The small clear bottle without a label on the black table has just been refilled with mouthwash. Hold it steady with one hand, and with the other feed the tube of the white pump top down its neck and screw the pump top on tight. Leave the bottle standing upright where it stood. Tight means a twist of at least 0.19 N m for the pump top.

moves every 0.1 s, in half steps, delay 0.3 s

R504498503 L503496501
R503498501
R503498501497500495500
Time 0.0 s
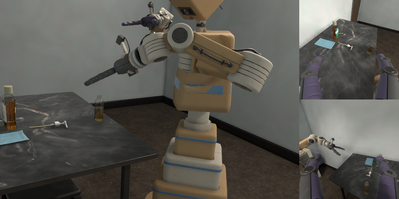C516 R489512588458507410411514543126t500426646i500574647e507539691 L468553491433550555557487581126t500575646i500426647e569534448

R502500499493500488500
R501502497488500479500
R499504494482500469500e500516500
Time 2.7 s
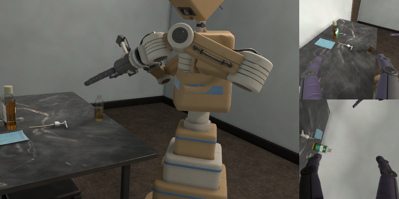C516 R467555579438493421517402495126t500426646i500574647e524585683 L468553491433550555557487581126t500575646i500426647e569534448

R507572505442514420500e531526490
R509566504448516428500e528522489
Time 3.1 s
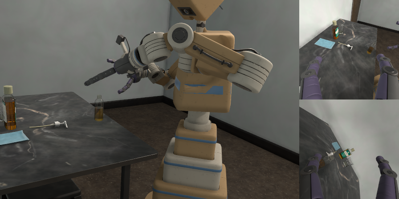C516 R466572579431503428455420540126t500426646i500574647e531592681 L468553491433550555557487581126t500575646i500426647e569534448

R515550506462514448500e523516492
R514542504468514458500e518512492
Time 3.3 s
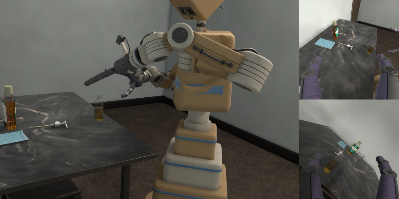C516 R467579580428508431440443556126t500426646i500574647e534594680 L468553491433550555557487581126t500575646i500426647e569534448

R514536504473512464500e517510493
R511526503480508472500e513508495
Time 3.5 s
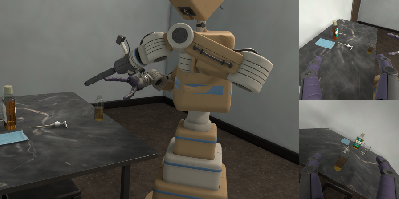C516 R468585580427512433433466566126t500426646i500574647e537596679 L468553491433550555557487581126t500575646i500426647e569534448

R508518502485506481500e509506495
R505510502491504489500e503504496
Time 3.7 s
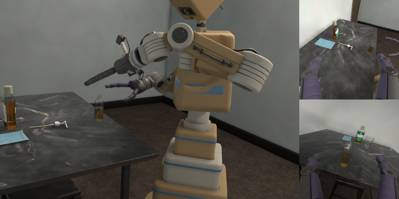C516 R469590581426516435433484573126t500426646i500574647e539597679 L468553491433550555557487581126t500575646i500426647e569534448

R504502503e501502497
Re499500498
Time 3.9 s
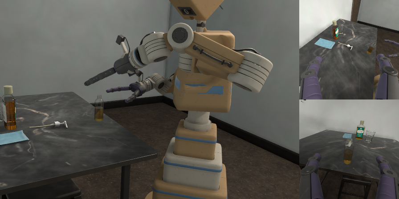C516 R470593581426518436434496575126t500426646i500574647e541598678 L468553491433550555557487581126t500575646i500426647e569534448

hold
hold
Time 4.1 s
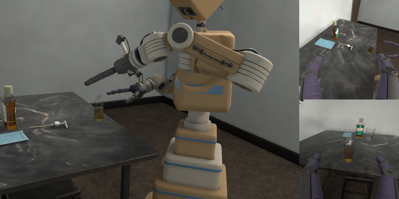C516 R470594581426519436435500576126t500426646i500574647e541599678 L468553491433550555557487581126t500575646i500426647e569534448

hold
hold
R504494503
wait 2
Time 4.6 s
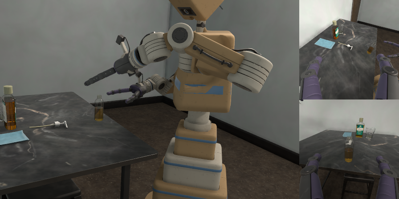C516 R470594581426519436435500576126t500426646i500574647e541599678 L468553491433550555557487581126t500575646i500426647e569534448

hold
Rt500509500i500491500 L491502500500498500500t500491500i500510500
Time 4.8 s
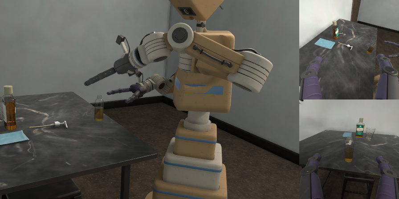C516 R470594581426519436435500576126t500426646i500574647e541599678 L468553491433550555557487581126t500575646i500426647e569534448

Rt500512500i500488500 L478506498499494498500t500488500i500512500
Rt500511500i500489500 L459514496498486497500t500489500i500511500
Rt500508499i500490499 L442520494497480495500t500491500i500511500
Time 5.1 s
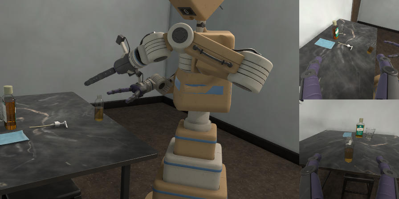C516 R470594581426519436435500576126t500426646i500574647e541599678 L468553491433550555557487581126t500575646i500426647e569534448

Rt500507500i500489500 L423526497496476493500t500493500i500511500
Rt500506500i500489500 L411530504496474493500t500494500i500511500
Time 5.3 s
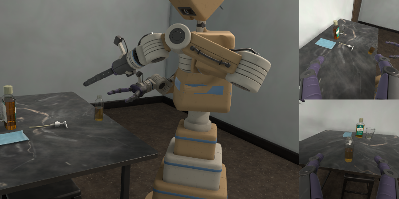C516 R470594581426519436435500576116t500433647i500566647e542599678 L465554491432550554555487582116t500567646i500434647e567534447

Rt500506500i500488500 L407532518496472493500t500495500i500511500
Rt500507500i500489500 L410532532495470491500t500494500i500511500
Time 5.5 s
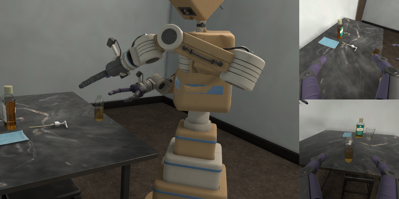C516 R470594581426519436435500576105t500438646i500561647e542599678 L459557490430552548549487586106t500562646i500439647e561533445

Rt500507500i500489500 L416530547495470491500t500493500i500511500
Rt500508500i500489500 L424532561496470493500t500492500i500511500
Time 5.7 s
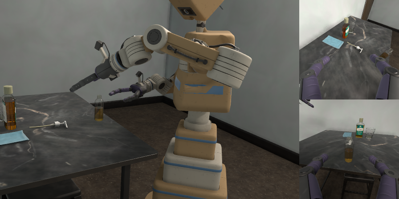C516 R470594581425519436435500576094t500443646i500554647e542599678 L449560490427555542541486590094t500557646i500447647e551531443

Rt500508500i500495500 L438534573495470491500t500492500i500511500
Rt500508500i500495500 L452532582495470491500t500492500i500505500e337518570
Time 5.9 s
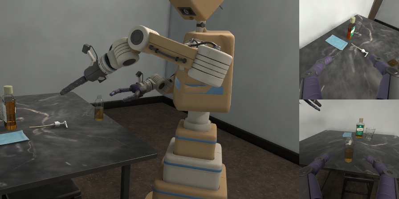C516 R470594581425519436435500576084t500446646i500547647e542599678 L439564493426558533531486594085t500554646i500453647e538531442

Rt500508500 L475526578494472494500t500492500i500505500e361500580
Rt500507500 L492524571495474496500t500493500e387472581
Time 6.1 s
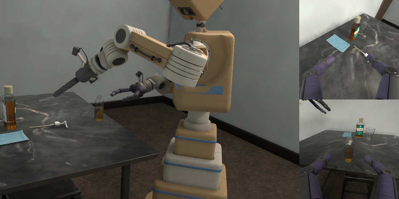C516 R470594581425519436435500576073t500451646i500541647e542599678 L430568498425561525521486597074t500549646i500459647e522533445

R502498499t500505499i500488498e498498501 L499524569496476493500t500499499i500504499e405438589
R494500494t500501500i500499500e490500494 L508526564495474491500t500492499i500516497e418404603
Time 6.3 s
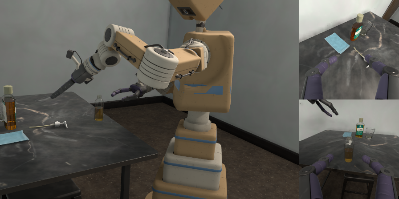C516 R470594581425519436435500576065t500456646i500538647e542599678 L425572507425564517510486599063t500544646i500464647e505535451

R488502491t500501500e484502488 L515528556495472491500t500495500i500501500e430394621
R476504481e477498479 L518532549495470491500t500491499i500509498e444406639
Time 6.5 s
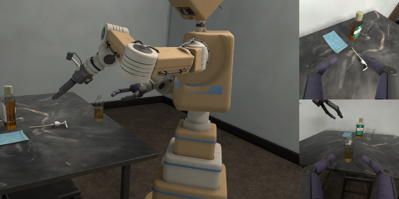C516 R470594581425519436435500576059t500461646i500537647e542599678 L423576514425566509501488599057t500540646i500466647e493533460

R462510469498502501500e469496465 L520538548494466490500t500499500i500493501e454432652
R452514458 L510542547493462488500e463460656
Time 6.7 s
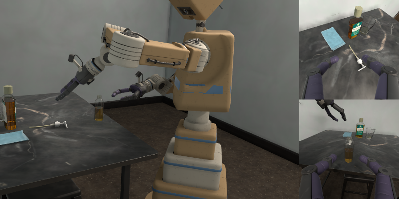C516 R470594581425519436435500576051t500463646i500531646e541599677 L424579521427568502492489599052t500538646i500469646e484524470

R449514458 L497542548495464487500i500493501e478484645
R453510460 L485540547496466489500e489498628
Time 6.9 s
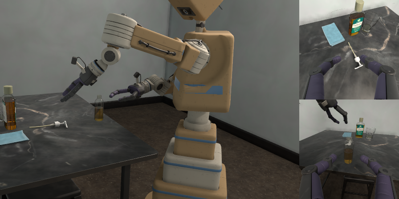C516 R467595579425519436435500576055t500463646i500535647e539599675 L425583527429570493482491598044t500533646i500473646e478513484

R464506468 L477534545497472490500e496510612
R476504477 L477524536499480494500e500514582
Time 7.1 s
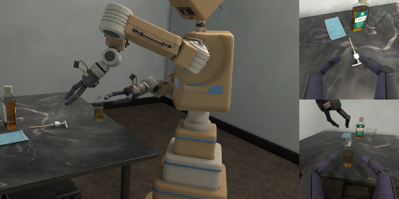C516 R462597574425518437436500577055t500463646i500535647e536598671 L426587531434572482468494594045t500533646i500471646e474508501

R485502485 L484514525500486496500
R493498492 L493506513
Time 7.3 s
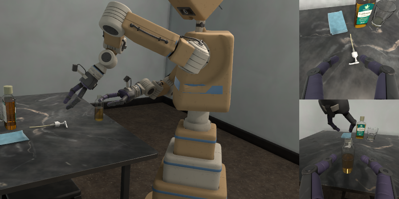C516 R456598570425518437436500577055t500463646i500535647e532598666 L425592536440575472455497589049t500533646i500468646e473508515

R499498498
L503498501500500500500
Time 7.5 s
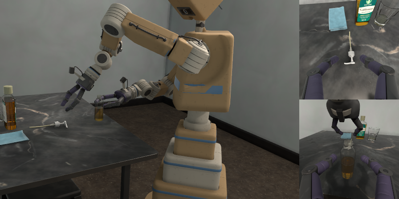C516 R453599567425519437436500577055t500463646i500535647e530597663 L422595539444576467448499585049t500533646i500468646e473509524

hold
hold
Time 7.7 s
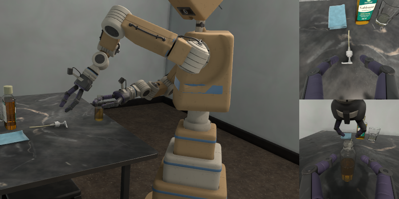C516 R452599566425518437436500576055t500463646i500535647e529597662 L421597541446577465445500584049t500533646i500467646e473510527

hold
hold
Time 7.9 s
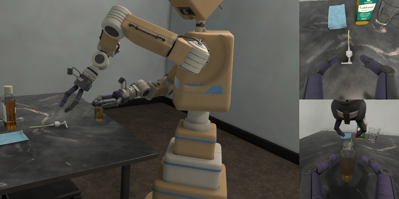C516 R452599566425519437436500576055t500463646i500535647e529597662 L421597541446577465445500584049t500533646i500467646e473510527

hold
R503498498 L504494500
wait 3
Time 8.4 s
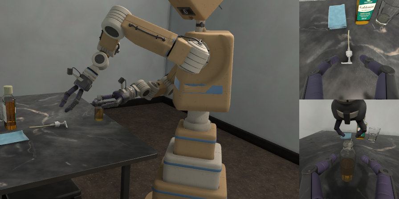C516 R452599566425519437436500576055t500463646i500535647e529597662 L421597541447577465445500584049t500533646i500467646e473510527

Rt500505500i500495500 L499504498t500496500i500505500
R505496497 L496516497
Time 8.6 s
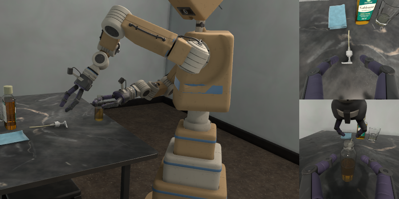C516 R452599566425519437436500576055t500463646i500535647e529597661 L421596541446577465445500584049t500533646i500467646e473510527

Rt500505500i500495500 L492530493t500499500i500501500
Rt500505500i500495500 L488540491t500494499i500509498
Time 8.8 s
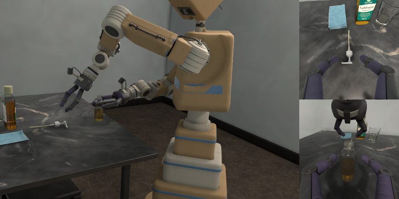C516 R452599566425519437436500576055t500463646i500535647e529597661 L421596541446577465445500584049t500533646i500468646e473510527

Rt500505500i500495500 L484548488t500500501i500501500
Rt500505500i500494500 L483548486t500494499i500509498
